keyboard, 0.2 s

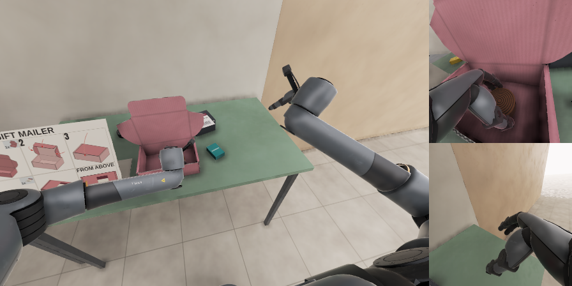R 245 320 539, -35 73 59, 83 -5 55, 79, tips 17 -1 123, 28 94 125, 6 95 125, -13 40 67. L -169 588 497, 23 92 32, 79 1 -61, 72, tips 17 -4 124, 28 -91 125, 6 -93 125, -14 -43 56. Base. Camera 615, 0 70 72, 100 0 0

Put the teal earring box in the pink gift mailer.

L> z14 thumb 0 4 0 index 1 -3 0 middle 0 -2 0 ring 0 1 4
